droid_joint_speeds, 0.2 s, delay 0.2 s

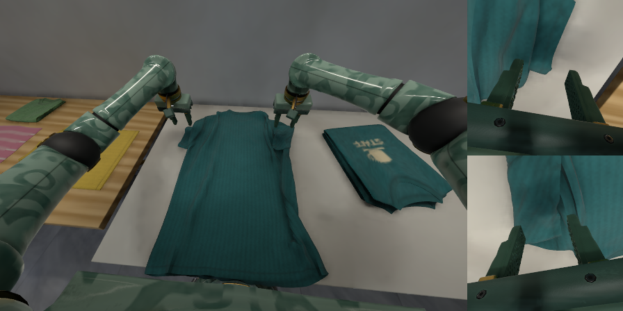R joints 97 21 -91 65 110 -97 75, 642 -147 100, 16 -1 -99, -1 100 -1, 50. L joints 74 28 -50 71 94 -121 71, 636 250 88, 17 1 -99, 0 100 1, 50. Torso joints 280. Base. Camera 165 6 489, 62 5 -78, 8 -100 0

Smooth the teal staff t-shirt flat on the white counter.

[0.00, 0.03, -0.02, 0.07, 0.02, -0.02, 0.04, 0.55, 0.00, 0.03, -0.01, 0.03, 0.07, -0.03, 0.06, 0.55, 0.000, 0.000, 0.000, 0.00]
